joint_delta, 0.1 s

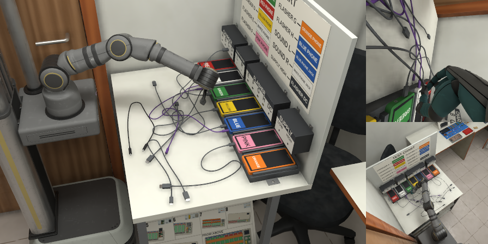R joints 7 62 -28 53 -103 -93 4, 616 -31 876, 59 36 -72, -52 85 0, 5, tips 15 27 90, 15 51 91, 6 38 52. Torso joints 487. Base. Camera 253 -1234 1760, 16 74 -65, 97 -22 -1

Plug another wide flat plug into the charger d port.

R407388495646538627552495t500506497i502492495m500500500 B500500500
